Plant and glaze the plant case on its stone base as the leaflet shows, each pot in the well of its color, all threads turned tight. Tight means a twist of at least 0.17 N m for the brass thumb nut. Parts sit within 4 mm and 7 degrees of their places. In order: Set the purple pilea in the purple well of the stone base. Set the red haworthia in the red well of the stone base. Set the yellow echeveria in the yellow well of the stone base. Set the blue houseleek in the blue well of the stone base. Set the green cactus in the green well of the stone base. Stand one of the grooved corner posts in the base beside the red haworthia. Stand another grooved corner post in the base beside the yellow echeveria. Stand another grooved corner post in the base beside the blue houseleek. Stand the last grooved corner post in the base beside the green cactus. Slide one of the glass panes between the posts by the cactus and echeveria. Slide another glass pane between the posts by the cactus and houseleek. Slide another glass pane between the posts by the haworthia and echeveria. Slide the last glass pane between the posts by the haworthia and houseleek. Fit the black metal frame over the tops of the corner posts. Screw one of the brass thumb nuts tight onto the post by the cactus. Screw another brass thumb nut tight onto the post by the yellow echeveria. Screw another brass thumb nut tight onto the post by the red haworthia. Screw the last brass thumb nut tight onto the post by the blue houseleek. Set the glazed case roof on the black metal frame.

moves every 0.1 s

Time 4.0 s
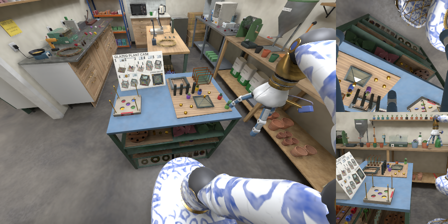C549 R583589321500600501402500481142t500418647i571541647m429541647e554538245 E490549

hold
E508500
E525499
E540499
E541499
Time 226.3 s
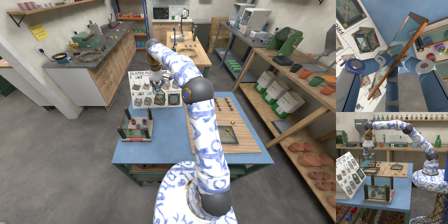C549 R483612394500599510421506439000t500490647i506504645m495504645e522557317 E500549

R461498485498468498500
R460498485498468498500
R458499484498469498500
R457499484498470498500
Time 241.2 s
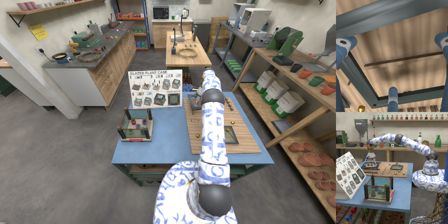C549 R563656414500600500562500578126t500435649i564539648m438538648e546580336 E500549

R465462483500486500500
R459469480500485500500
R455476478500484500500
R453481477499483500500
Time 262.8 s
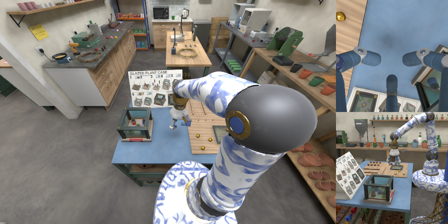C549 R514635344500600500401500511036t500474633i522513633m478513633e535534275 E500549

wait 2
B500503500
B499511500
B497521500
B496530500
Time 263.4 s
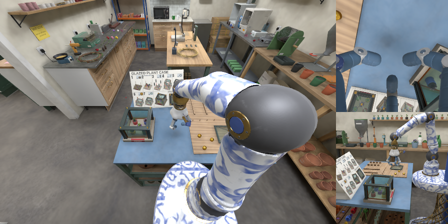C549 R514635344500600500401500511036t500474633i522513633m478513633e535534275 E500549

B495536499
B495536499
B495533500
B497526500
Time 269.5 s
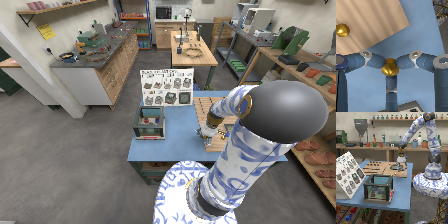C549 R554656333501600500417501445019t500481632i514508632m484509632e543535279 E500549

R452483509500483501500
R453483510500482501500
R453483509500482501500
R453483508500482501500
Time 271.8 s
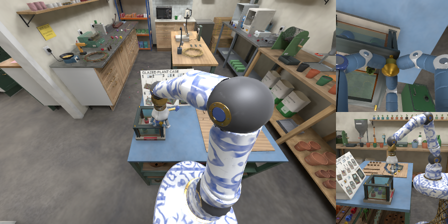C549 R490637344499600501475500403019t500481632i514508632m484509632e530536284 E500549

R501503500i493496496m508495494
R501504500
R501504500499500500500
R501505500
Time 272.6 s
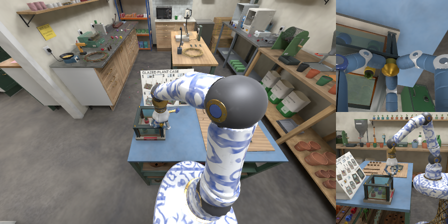C549 R490642344499600500475500403019t500481632i514508632m484509632e530537286 E500549

hold
hold
R500500500500523500500
R500500500500546500500t500507496i490494494m511493492
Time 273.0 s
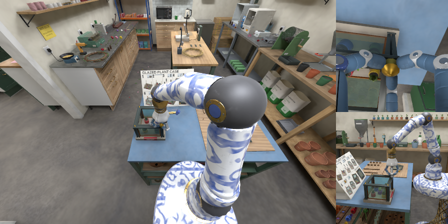C549 R490642344499600500463500407019t500481632i514508632m484509632e530537286 E500549

R500500500500555500500t500508496i489494493
R501500500500556500500m511492492
R501500500500557500500
R501500500499556500500
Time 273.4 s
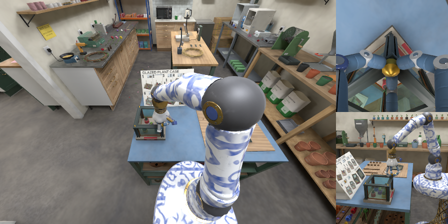C549 R490642344499600501403499475019t500482632i514508632m484509632e528537285 E500549

R501500500499556500500
R502500500499556499500
R502500499499557500500
R502500499500556500500
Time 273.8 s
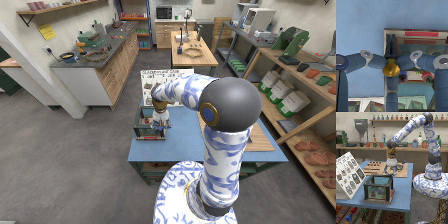C549 R490642344499600500416499555019t500482632i514508632m484509632e527537284 E500549

R502500499500556500500
R502500499499556500500
R503500498499556500500
R503500498499556499500
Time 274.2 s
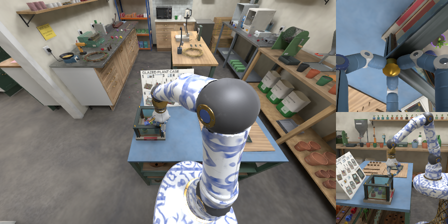C549 R490642344499600500475499597019t500482632i514508632m485510632e526537283 E500549

R502500498499556499500
R502500498499556500500
R502500497500556500500
R502500497500556500500e494500495
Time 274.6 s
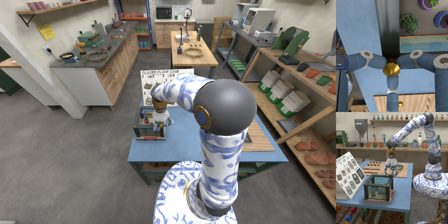C549 R490642345499600500563501578019t500482632i515508632m485510632e524537283 E500549

R502500497499556500500
R501500497499556499500
R501500497499557499500
R501500497500556499500i487495492m510490491
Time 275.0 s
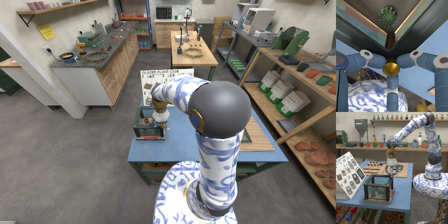C549 R490642345499600500599501515019t500482632i515507632m485510632e522537281 E500549

R500500497500555500500
R500500497500556500500
R500500497499556500500
R500500498499552499500
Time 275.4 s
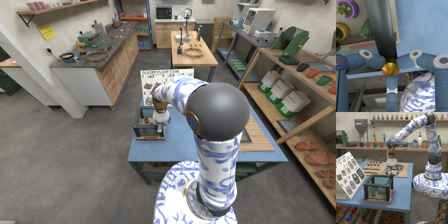C549 R490642344498600500571501430019t500481632i514507632m485509632e520537280 E500549

R499500498499533499500
hold
hold
hold
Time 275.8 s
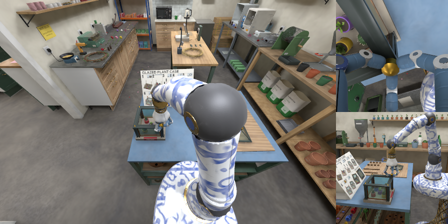C549 R490642344499600500556501417019t500481632i514508632m485509632e519537280 E500549

R500500499500497500500t500504498i494497497m505495496
R500500499500492500500t500501500i499500500m501500500
R499500499500473500500t500499500i501500500m499501500
R499500499500452500500t500498500i502501500m499502500
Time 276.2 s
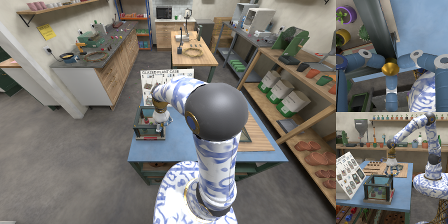C549 R490642345499600500576501435022t500480633i516508633m484509632e520537281 E500549

R500500499500442501500t500498500m498502500
R500500499500441501500t500497500i502501500m497502500
R500500500500442500500t500497499i503501499
R500500500501442500500t500498500
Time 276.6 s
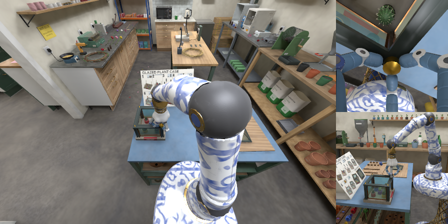C549 R490642344499600500599501517028t500476632i518510632m481511632e522537282 E500549

R500499500501441501500i502501499
R500499500500442501500t500501500
R500500500500442500500i501501501m499500500
R500500500500442500500
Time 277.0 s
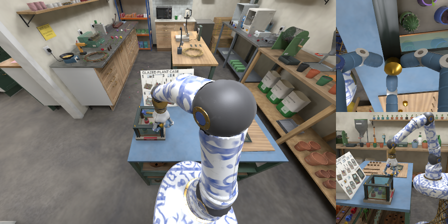C549 R490642344499600500550500586030t500477632i520511632m481511632e524537282 E500549

R500499500500442500500
R500499500500442501500m499501500
R500500500500442501500i500501500
R501500500500442500500
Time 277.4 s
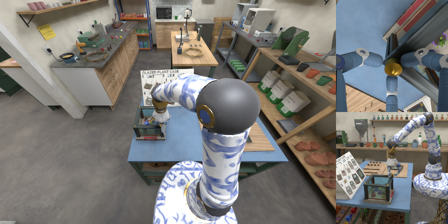C549 R490642344499600500466500594031t500477632i520511633m480512632e525537283 E500549

R501500500500442500500
R500500500500442500500
R500499500500442500500
R500499500500442501500
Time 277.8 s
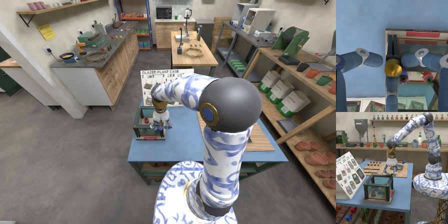C549 R490642344499600500407499536031t500477632i520512633m479512632e527537284 E500549

R500500500500442501500
R500500500501442500500
R500500500501442500500
R500499500500442500500
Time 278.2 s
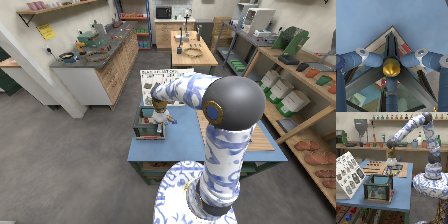C549 R490642344499600500412499452031t500477632i520512633m479512632e528537285 E500549

R500500500500442500500
R500500500500442500500
R500500499500441500500
R500499499500442501500e501500500
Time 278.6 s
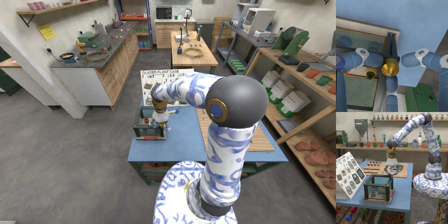C549 R490642344499600500481500402031t500477632i520512633m479512632e530537286 E500549

R500499500500442501500
R500500500500446500500
R500500500500466500500
R500500500500488500500
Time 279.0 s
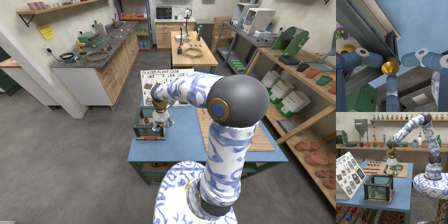C549 R490642344499600500540500409031t500477632i520512633m479512632e531537286 E500549

hold
hold
R500499500500502500500t500505500i496497500m504498500
R500499501500503500500
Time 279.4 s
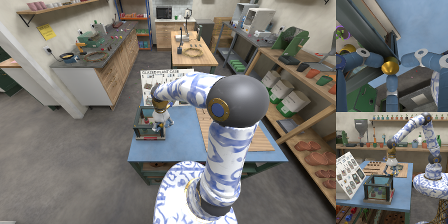C549 R490641344499600500541500409028t500479632i519511633m481511632e531537287 E500549

R500499501500504500500t500501500i496497500m504498500
R500500501500508500500t500498500i495497500m504498500
R500500500500527500500m504498500
R500500500500547500500t500499500i499500499m500499500
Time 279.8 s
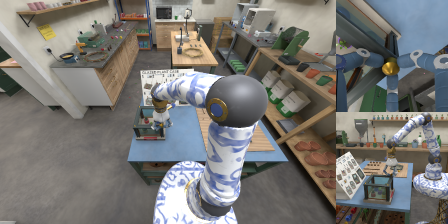C549 R490642344499600500513500401023t500478633i515508633m484510633e530537287 E500549

R499499500500556500500t500504498i495498496m504497497
R499500500500558500500t500508496i491496493m509494493
R500500500500558500500t500510495i487494491m512492491
R500499501500558499500
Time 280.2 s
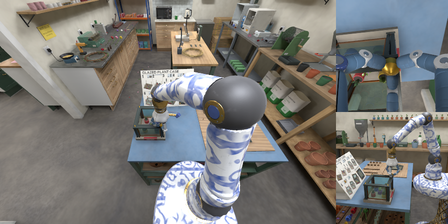C549 R490642344499600500433499426019t500482631i514507632m485510632e529537285 E500549

R501499501500559499500t500507496
R501499501500559500500
R501499500500559500500
R501499500499558500500
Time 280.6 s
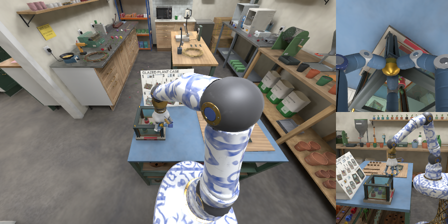C549 R490642344499600501400499503019t500482631i514508632m485510632e527537284 E500549

R502499500499558500500
R502499500499558500500
R502499500499558499500
R502499499499558499500
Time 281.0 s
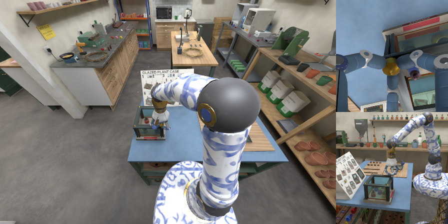C549 R490642345499600500438500578019t500482631i515508632m485510632e526537284 E500549

R502499499500558500500
R502499499500558500500
R502499498499559500500
R502499498499559500500
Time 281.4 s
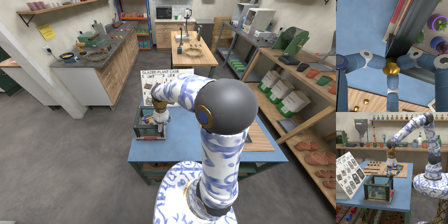C549 R490642345499600500509500600019t500482631i515508632m485510632e525537283 E500549

R502498498499558500500
R502498497499558499500
R502499497500558499500
R501499497500558500500
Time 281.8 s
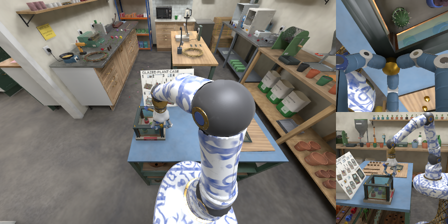C549 R490642345499600500587500549019t500482631i515507632m486510632e523537282 E500549

R501498497500559500500
R501498497499559500500e494500495
R500498498499558500500
R500498498500558500500
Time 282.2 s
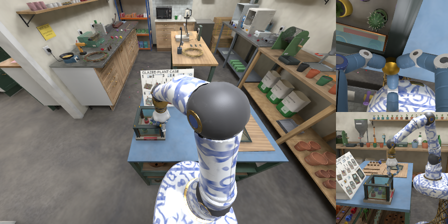C549 R490642345499600500597501475019t500481632i515507632m486510632e521537281 E500549

R500498498500558499500
R500498498499554499500
R500498499500534500500
hold
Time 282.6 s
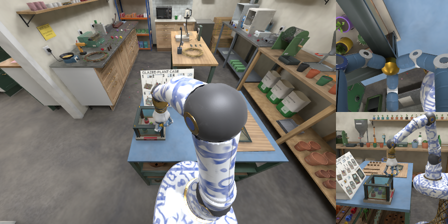C549 R490642344499600500556500417019t500481632i515507632m485509632e520537280 E500549

R500498499t500506496i489497494m509495494
Rt500504497i491498495m507496495
R500498499500500500500
Rt500506496i490497494m508495494
R500499499500499500500t500503498i495498497m504498497
R500499499500496500500t500501500i500499500m501500500
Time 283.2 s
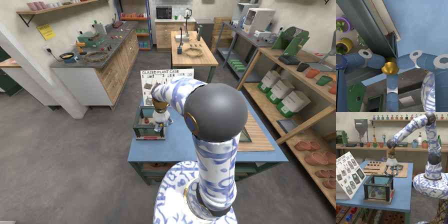C549 R490642344499600500556501417020t500480632i514507632m485509632e519537280 E500549

R500498500500483500500t500499500i501500500m499501500
R500499500500462500500t500498500i501501500m498501500
R500499500500447501500t500498499i501501499
R500499500500442501500t500497499i502501499m498501499
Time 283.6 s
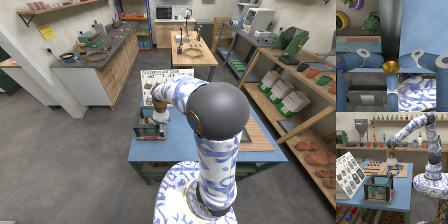C549 R490641344499600500588501452024t500478632i516509632m484510632e521537281 E500549

R500500500501441501500i503501500m497502500
R500500500501442501500t500499500i503501500
R500499500501442500500
R500499500500442500500i501501500
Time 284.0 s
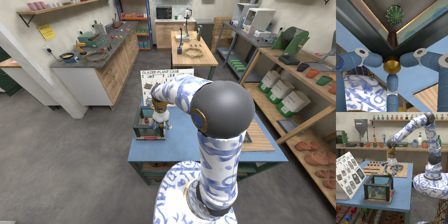C549 R490641344499600500588501547030t500476631i519510632m481512632e522537282 E500549

R500500500500442500500t500500501i501501500m499500500
R500500500500442501500
R501500500500442501500i501501500
R501500500500442500500
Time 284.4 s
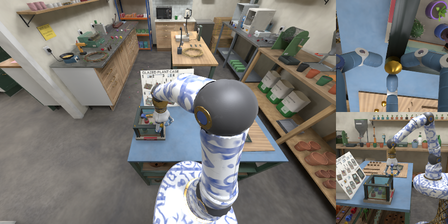C549 R490641344499600500522500598031t500476632i520511632m480512632e524537283 E500549

R500500501500441500500
R499499500500442501500
R500499500500442501500
R501500500501442500500
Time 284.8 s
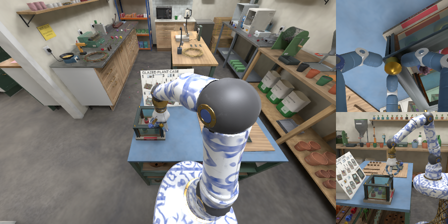C549 R490641345499600500439499580031t500476632i521511632m480512632e526537284 E500549

R500500500501442500500
R500500500500442500500
R500500500500441500500
R500500500500441500500
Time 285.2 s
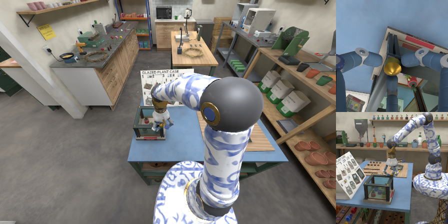C549 R490642344499600500400499505031t500476632i521511632m480512632e527537284 E500549

R500499500500442500500
R500499500500442500500
R500500500500441501500
R500500500500441501500
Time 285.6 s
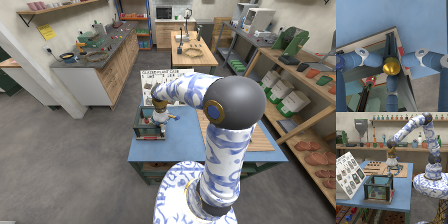C549 R490641344499600500424499435031t500476632i521511632m480512632e529537285 E500549

R500500500500442500500
R500500500501442500500
R500500500500442500500
R500499500500442500500
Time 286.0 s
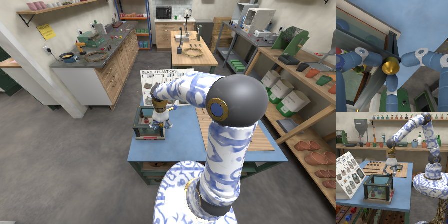C549 R490641345499600500512500401031t500476632i521511632m480512632e530537287 E500549

R500500500500455501500
R500500500500477501500
hold
hold
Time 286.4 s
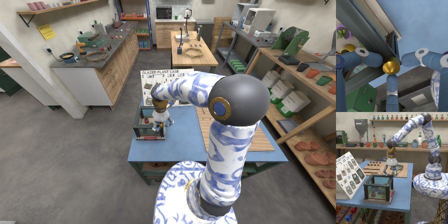C549 R490641345499600500542500409031t500476632i521511632m480512632e532537287 E500549

R500500500500502500500t500503500i498499500m502499500
R500500500500503500500t500505500i496498500m504497500
R500500500500504500500t500505500
R500499500500508500500t500504500i496498500m504497500
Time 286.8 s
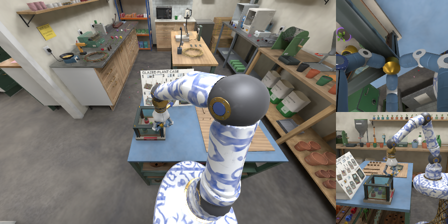C549 R490641345499600500537500407023t500481633i517510632m483510633e532537287 E500549

R500499500500527500500t500499500i496498500m504498500
R500500500500547500500t500498500i496498500m499500500
R500500500500556499500t500502498i496498497m504497497
R500500500500558499500t500507496i492496494m509494494
